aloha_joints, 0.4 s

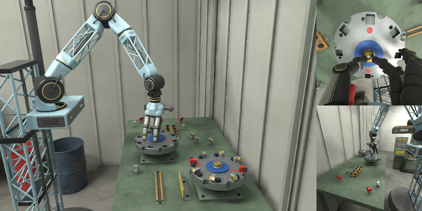R joints -31 40 -40 119 44 37 72, 622 -7 1004, 0 1 -100, -36 -93 -1, 11, tips 0 -17 177, 30 95 176, 0 18 178, -30 96 176. Torso joints 625. Base. Camera 631 -1371 1595, 0 95 -31, 100 -1 -3
[-0.549, 0.690, -0.707, 2.078, 0.775, 0.654, 1.252, 0.07, 0.000, -0.017, 0.177, 0.030, 0.095, 0.176, 0.000, 0.018, 0.178, -0.030, 0.096, 0.176, 0.625, 0.000, 0.000, 0.000]

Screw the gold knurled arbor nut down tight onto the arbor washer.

[-0.662, 0.762, -0.857, 2.082, 0.916, 0.730, 1.826, 0.00, 0.000, 0.007, 0.166, 0.030, 0.095, 0.176, 0.000, -0.013, 0.163, -0.030, 0.096, 0.176, 0.624, 0.000, 0.000, 0.000]
